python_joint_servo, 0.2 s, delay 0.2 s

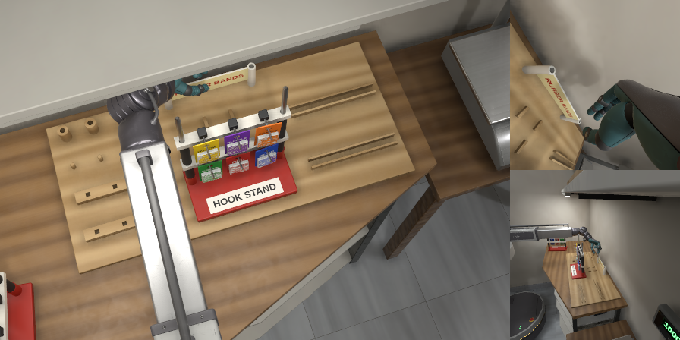R joints 8 91 259 -44 -57 0, 865 -242 175, -14 -68 -72, 98 -18 -2, 20, tips 15 28 123, 24 63 123, 6 63 123, -9 31 78, -18 32 70. Torso joints 636. Camera 230 -79 1324, 33 -15 -93, -39 -92 1
arm.servo_j([0.133, 1.593, 0.259, -0.764, -0.988, 0.002])
arm.gripper.move(0.020)
arm.move_thumb(0.015, 0.028, 0.123)
arm.move_index(0.024, 0.063, 0.123)
arm.move_middle(0.006, 0.063, 0.123)
arm.move_ring(-0.009, 0.031, 0.078)
arm.move_little(-0.018, 0.032, 0.070)
torso.move(0.636)

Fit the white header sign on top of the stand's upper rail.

arm.servo_j([0.140, 1.537, 0.273, -0.833, -0.899, 0.019])
arm.gripper.move(0.017)
arm.move_thumb(0.015, 0.032, 0.122)
arm.move_index(0.024, 0.064, 0.123)
arm.move_little(-0.018, 0.032, 0.071)
